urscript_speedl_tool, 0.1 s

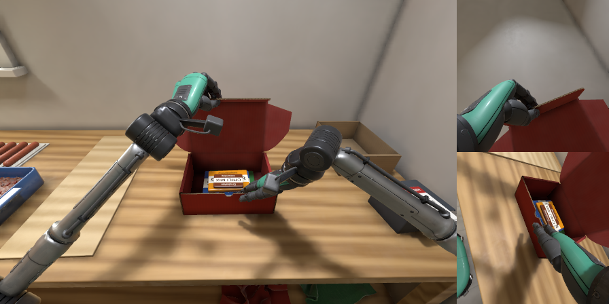R 108 397 310, 16 97 -19, -60 25 76, 30, tips 55 104 75, 27 144 96, 4 154 102, -18 145 98, -40 123 85. L -29 178 489, 42 50 76, -1 84 -55, 0, tips 15 -39 124, 20 -52 124, 4 -53 125, -13 -53 122, -28 -52 109. Base. Head -1 27. Camera 1311, 0 57 82, 100 0 0

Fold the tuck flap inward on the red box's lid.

speedl(in_tool([0.000, 0.000, 0.000, 0.00, 0.00, 0.00]), a=5) # right
rq_move(176) # right
set_thumb([0.000, 0.000, 0.000]) # right
set_index([-0.005, -0.002, 0.010]) # right
set_middle([0.000, 0.000, 0.000]) # right
set_ring([0.000, 0.000, 0.000]) # right
set_little([0.000, 0.000, 0.000]) # right
speedl(in_tool([-0.010, 0.046, 0.016, 0.04, 0.00, 0.02]), a=5) # left
rq_move(255) # left
set_thumb([0.002, 0.048, 0.016]) # left
set_index([-0.003, -0.020, 0.006]) # left
set_middle([0.001, -0.017, 0.006]) # left
set_ring([-0.004, -0.015, 0.005]) # left
set_little([-0.003, -0.011, 0.000]) # left
set_base([0.000, 0.000, 0.00])
set_head([0.00, 0.00])
